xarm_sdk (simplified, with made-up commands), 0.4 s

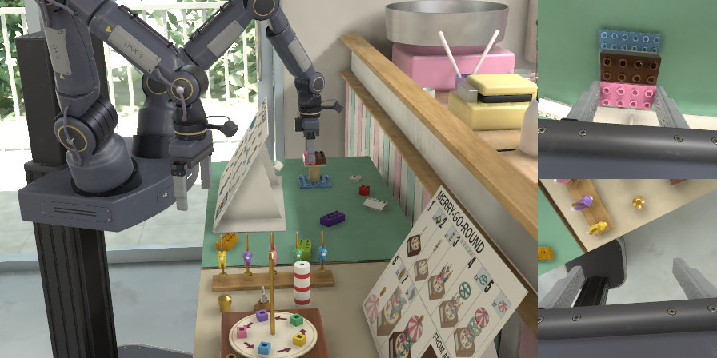R 352 -286 243, 0 0 -100, 0 -100 0, 110. L 394 461 93, 0 0 -100, 34 -94 0, 62. Base. Camera 910 -1476 747, -30 89 -34, 95 31 -2
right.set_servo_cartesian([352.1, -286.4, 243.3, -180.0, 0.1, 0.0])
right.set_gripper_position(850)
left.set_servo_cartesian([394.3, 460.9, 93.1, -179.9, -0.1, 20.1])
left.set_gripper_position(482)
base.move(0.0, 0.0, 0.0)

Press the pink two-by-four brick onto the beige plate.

right.set_servo_cartesian([352.7, -286.5, 243.0, -180.0, 0.1, 0.0])
left.set_servo_cartesian([393.1, 459.2, 79.9, -180.0, 0.0, 20.2])
left.set_gripper_position(406)
